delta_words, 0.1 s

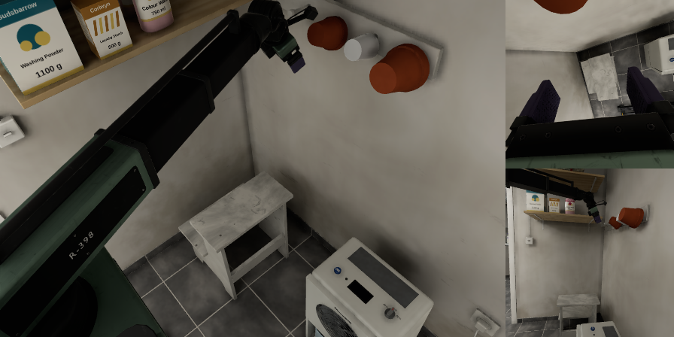R 33 638 984, 26 86 44, 54 24 -80, 93. Base. Camera 1878, -7 74 67, 100 9 0

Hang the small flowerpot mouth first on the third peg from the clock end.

R left 12 near 10 tipaway 0
